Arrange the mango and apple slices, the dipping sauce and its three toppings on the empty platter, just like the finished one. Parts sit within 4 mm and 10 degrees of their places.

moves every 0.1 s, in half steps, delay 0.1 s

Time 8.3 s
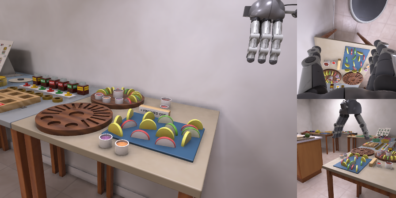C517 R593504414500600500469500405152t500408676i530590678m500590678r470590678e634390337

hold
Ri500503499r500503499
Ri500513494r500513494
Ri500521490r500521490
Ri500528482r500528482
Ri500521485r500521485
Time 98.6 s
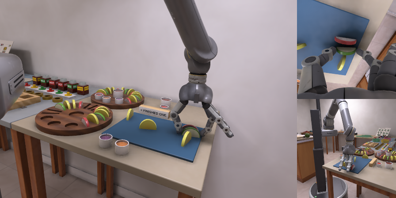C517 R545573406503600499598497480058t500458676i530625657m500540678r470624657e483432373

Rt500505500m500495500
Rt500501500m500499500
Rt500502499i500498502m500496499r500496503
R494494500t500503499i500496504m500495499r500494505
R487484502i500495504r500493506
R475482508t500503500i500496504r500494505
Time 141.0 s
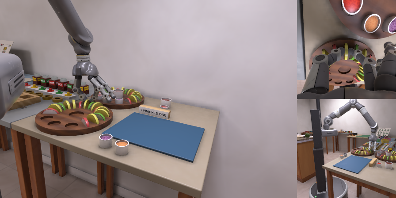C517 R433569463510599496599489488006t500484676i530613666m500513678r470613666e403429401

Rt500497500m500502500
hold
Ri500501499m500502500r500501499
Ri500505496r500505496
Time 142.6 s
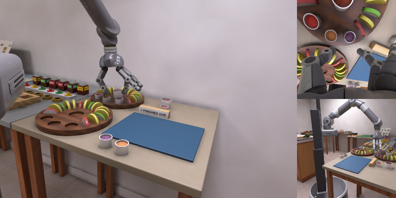C517 R469558473512599502599489494065t500455676i530624657m500543678r470623659e426430403

R617500529508492499500
R616498530508492499500
R616500530508492499500
R616500530508494499500
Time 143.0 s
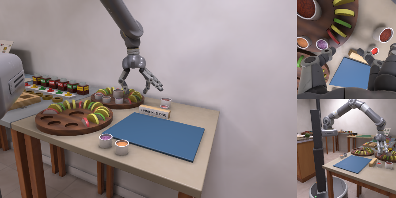C517 R495558479511599507599489500065t500455676i530624657m500543678r470623659e442439405

R616502530508494499500
R612506529507494498500
R603514527506496500500
R573522520506498500500
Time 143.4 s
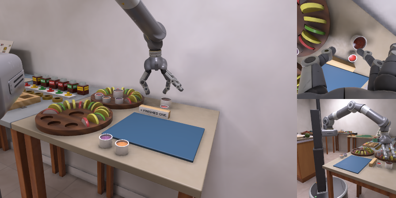C517 R517558485511599512599488504065t500455676i530624657m500543678r470623659e455450405

R541528511504498498500
R515518507
hold
hold
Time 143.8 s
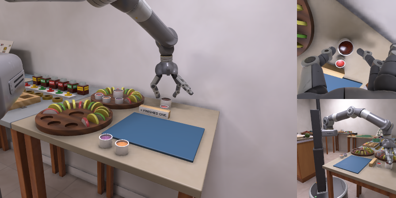C517 R528563488511598514599488505065t500455676i530624657m500543678r470623659e463462405

hold
hold
hold
R499498502
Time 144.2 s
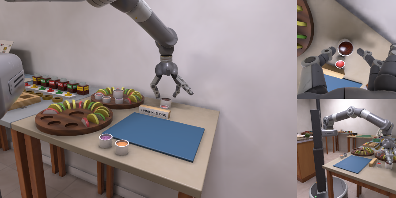C517 R528563488511598514599488505065t500455676i530624657m500543678r470623659e463462405

hold
hold
hold
R501514498
R501528498
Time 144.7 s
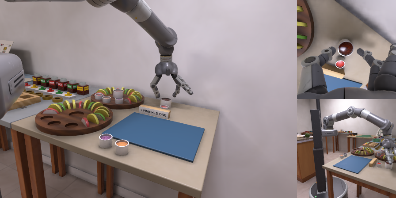C517 R528563488511598514599488505065t500455676i530624657m500543678r470623659e463463405

R501532498
R500528500t500504500m500495500
R498516499t500505500
Rt500505500m500495500
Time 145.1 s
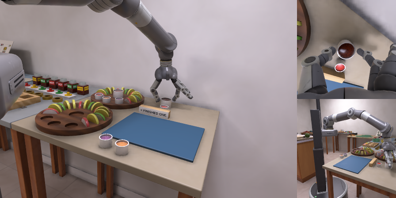C517 R528570488511598514599488505062t500456676i530624657m500541678r470623659e464466405

Rt500505500m500494500
Rt500505500m500494500
Rt500505500m500499500
Rt500502500i500499501m500496499r500501499
Rt500504499i500493506m500492498r500498502
R502496501r500495505
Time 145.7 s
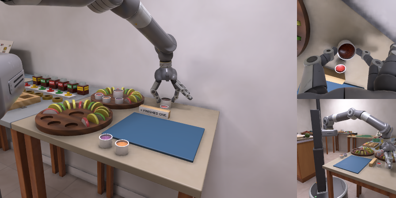C517 R528570488511598514599488505054t500461676i530624658m500538679r470622659e464466405

R500480500t500505499i500492506m500491498r500493505
R500460500i500492506r500494505
R498440499i500492506r500493505
R491432495i500492505r500492505
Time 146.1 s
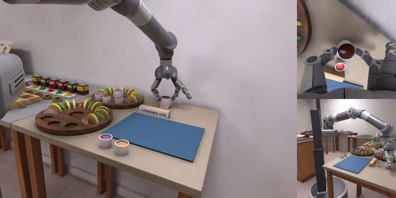C517 R529564488511598515599488505053t500460676i530614665m500537678r470616664e463461405

R470436483i500492505r500496503
R442448469500502500500r500496503
R421466457i500495503r500495503
R411484450499502502500r500498501e447408476
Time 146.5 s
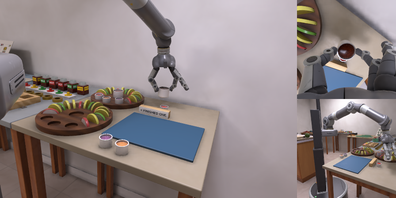C517 R520552483512598515599487504053t500460676i530606670m500537678r470610669e454441402

R405496445499502502500e447418473
R399498443499504502500r500499500e440426472
R393498440e437434472
R393498440497504500500e438440471
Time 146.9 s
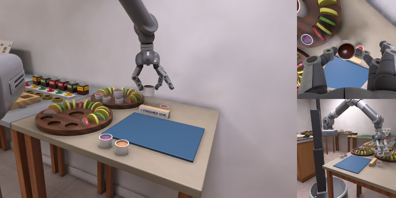C517 R498551472512598515599488502053t500460676i530603672m500537678r470606670e441424395

R396500440497504500500r500497502
R395500442499504502500
R395500442499504502500
R395498442497504500500
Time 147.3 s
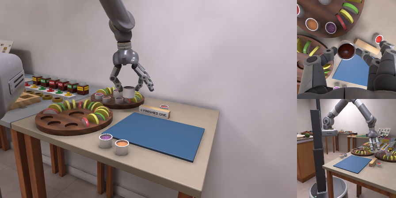C517 R475551459512598515599488499053t500460676i530603672m500537678r470603672e427412388

R395498442497504500500
R395500442499504502500
R396500440
R396500440497502500500
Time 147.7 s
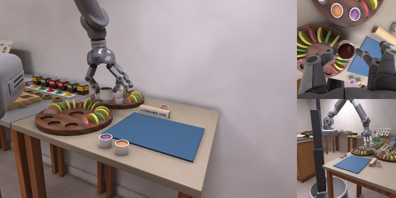C517 R452551446512598514599488496053t500460676i530603672m500537678r470603673e413405379

R404506447
R411514453499502502500
R439526467
R472538484
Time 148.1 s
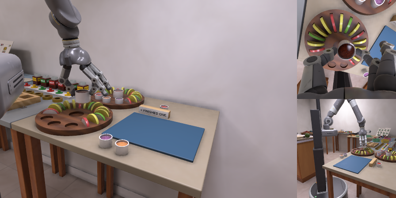C517 R431553435512598514599488494053t500460676i530603672m500537678r470603673e403403375

R491544495
R498542499500500500500
R500528500
hold
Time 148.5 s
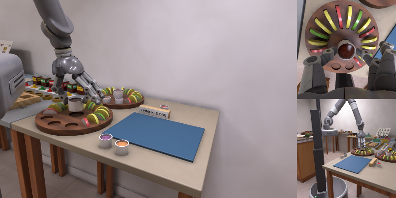C517 R429562433513598513599488494053t500460676i530603672m500537678r470603673e402408381

hold
R501498498
hold
hold
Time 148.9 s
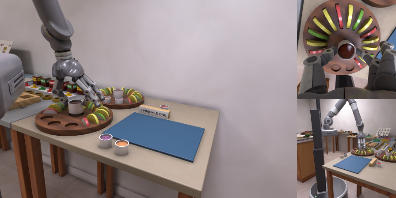C517 R429563433513598514599488494053t500460676i530603672m500537678r470603673e403408381

R501500498
hold
hold
R501502498
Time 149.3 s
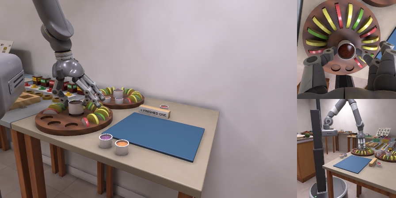C517 R429563433513598514599488494053t500460676i530603672m500537678r470603673e403408381

R503504497500500503500
R503506497
R501508498
R498512499
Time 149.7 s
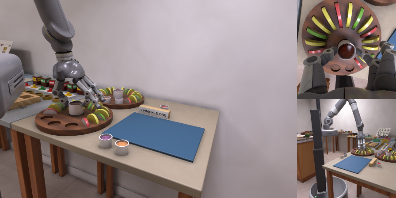C517 R430564433511598514599489494053t500460676i530603672m500537678r470603673e405408382

R499512502
R502508501
R500506497t500504499m500495499
Rt500501500m500498500
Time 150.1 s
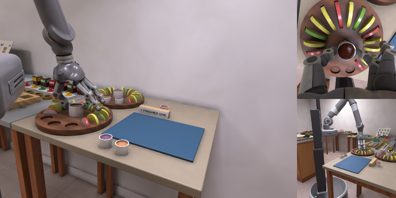C517 R430566433511598514599489494053t500460676i530603672m500536678r470603673e405409384

Rt500499500m500501500
R501502496t500498500m500502500
Rt500497500m500504500
Rt500495500m500505500
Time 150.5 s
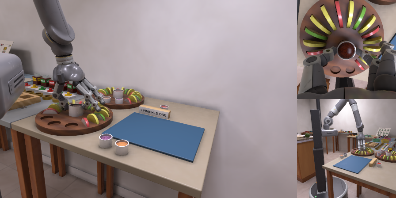C517 R429567433511598514599489494056t500459676i530603672m500538678r470603673e405409384

Ri500510494r500511493
Rt500497500i500515490r500515490
R500496500t500505500i500520485m500495500r500521485
R500480500i500514489m500495500
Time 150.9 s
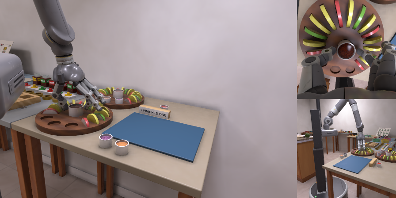C517 R430567433511598514599489494064t500455676i530613666m500542678r470613666e405409384

R504462501m500495500
R519458508500502500500t500502500m500498500
R540464515t500505499i500497502m500493499r500498501
R573478531497506500500t500505499i500493506m500492499r500494505
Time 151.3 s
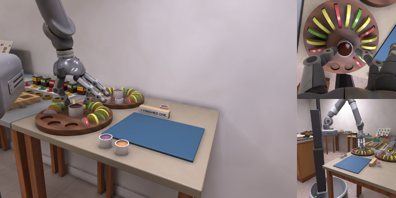C517 R432559434511598514599489494054t500460676i530624657m500537678r470624657e406405379

R601490542496508502500t500501500i500501499m500499500r500501499
R616496546495510503500t500501500e570522536
R619498546495510503500t500499500e570528536
R617500545496512502500e563536538
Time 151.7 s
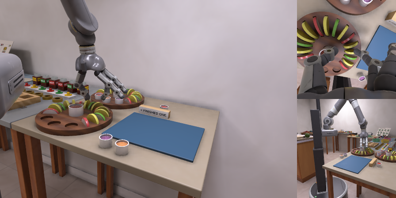C517 R455557443511599510599491488048t500462676i530623658m500534678r470624658e420410386

R617500545496514502500
R619500546495514503500
R619500546495512503500
R619500546496512502500
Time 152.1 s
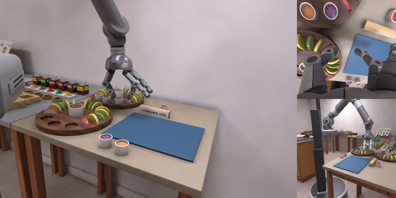C517 R481557452509600504597493478050t500462676i530624657m500535678r470625657e433420394

R617500547497512503500
R617500547497512503500
R616504546497512503500
R604514541499510502500
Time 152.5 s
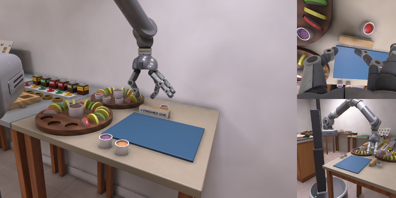C517 R507557462506600500595494470050t500462676i530624657m500535678r470625657e449437401

R592526537500508500500
R565536526500506500500
R535542514
R512530508
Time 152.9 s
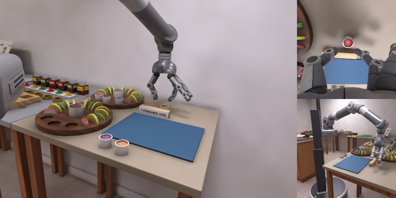C517 R524564468504600497593495464050t500462676i530624657m500535678r470625657e460455405

hold
hold
hold
hold
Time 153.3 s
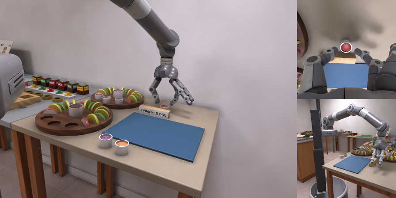C517 R525566469505600498593495464050t500462676i530624657m500535678r470625657e460456405

hold
hold
R499498502
hold
hold
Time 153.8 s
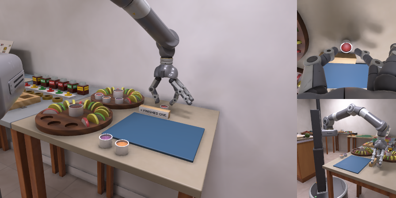C517 R525566469505600498593495464050t500462676i530624657m500535678r470625657e460456405

R500500500
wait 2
R500510500
R503524500
R503532500
R500530500t500502500m500498500
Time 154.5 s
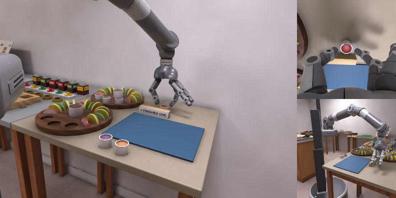C517 R525569469505600498593495464050t500462676i530624657m500535678r470625657e461459405

R498518499t500505500m500495500
hold
Rt500505500m500495500
Rt500505500m500495500
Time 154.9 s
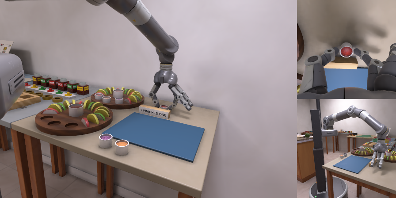C517 R525573469505600498593495464042t500466676i530624657m500531678r470625657e461460406

R500500500t500505500m500495500
Rt500501500m500498500
Rt500502499i500495504m500495498r500495504
Ri500494505r500493506
R500484500t500504499i500493505m500494498r500493506
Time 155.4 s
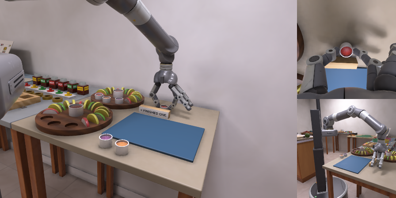C517 R525573469505600498593495464038t500467676i530621659m500529678r470621660e461460406

R500464500i500494505m500495499r500492506
R498442499
R494432498500502500500i500496503r500495504
R472434489i500495504r500496503
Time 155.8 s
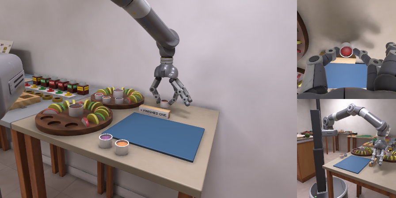C517 R525562469505600499593495464038t500468676i530616664m500529678r470614665e459453404

R441446476499502502500
R415462464499504502500
R397480457497506500500
R390494453497506500500e430424477
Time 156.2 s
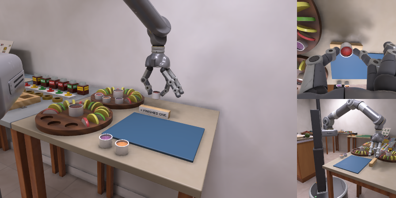C517 R508553462505600498592495461038t500468676i530612667m500529678r470611668e446435401

R386498452500506500500e434430473
R387500451499506502500e434440473
R387500451497508500500e435450474
R387500454497508500500e434454473
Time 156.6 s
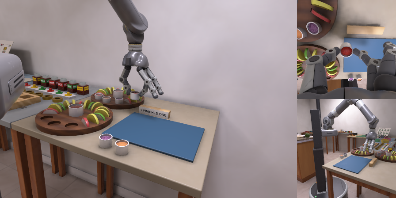C517 R483553452505600498590495456038t500468676i530612667m500529678r470611668e431420395

R387500454499506502500
R390498453499508502500
R388498452499508502500
R387500454499508502500
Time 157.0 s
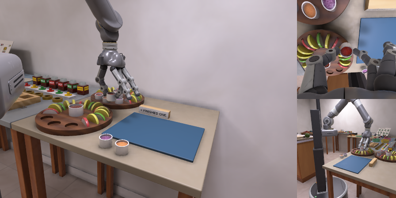C517 R458553441504600498587495451038t500468676i530612667m500529678r470611668e417411387

R387500454497506500500
R387500454497506500500
R388500452500506500500
R390500453500506500500
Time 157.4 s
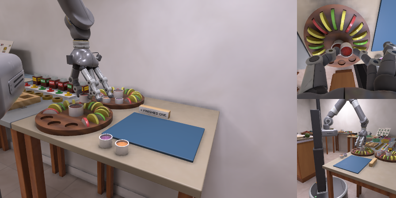C517 R433553431505600498584495447038t500468676i530612667m500529678r470611668e404406379

R390500453499506502500
R396506456499504502500
R407514461499504502500e464496477
R437528472e476508501
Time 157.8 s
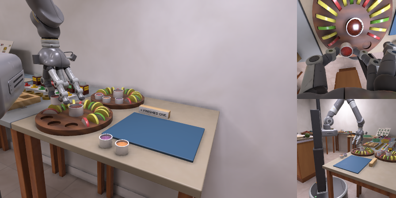C517 R410555422504600497582495443038t500468676i530612667m500529678r470611668e393403371

R469542487e485520521
R491546498e493526533
R499542502e500524534
R500526500e505514522
